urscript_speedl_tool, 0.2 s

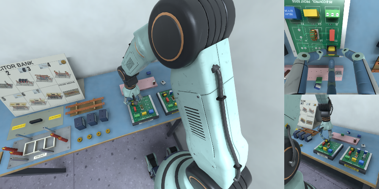R -60 628 360, 1 100 -2, -98 1 20, 28, tips 0 -24 147, 20 11 146, -17 10 146. Base. Camera 1489, 0 84 54, 100 0 0

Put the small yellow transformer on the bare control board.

speedl(in_tool([0.000, 0.000, 0.006, 0.00, 0.00, 0.00]), a=5)
rq_move(211)
set_thumb([0.000, 0.000, 0.000])
set_index([0.007, 0.009, 0.002])
set_middle([0.000, 0.000, 0.000])
set_base([0.000, 0.000, 0.00])
